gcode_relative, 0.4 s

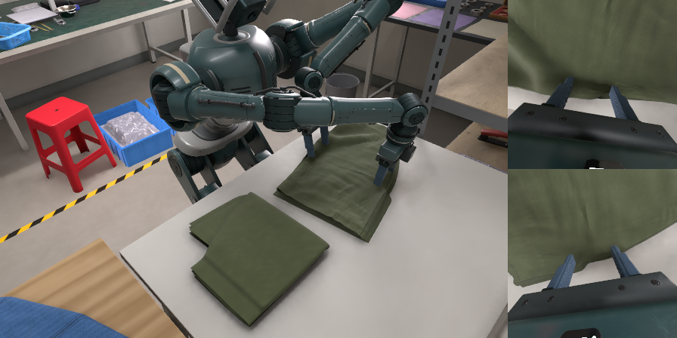R 501 107 847, -12 -1 -99, -12 99 0, 66. L 292 84 847, 22 3 -98, 11 -99 -1, 66. Base. Camera 850 -671 1525, -58 51 -63, 69 72 -4

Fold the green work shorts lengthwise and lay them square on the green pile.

T1 G91 G1 X0.2 Y-0.4 Z-10.0
T2 G91 G1 X-0.1 Y-0.4 Z-9.6
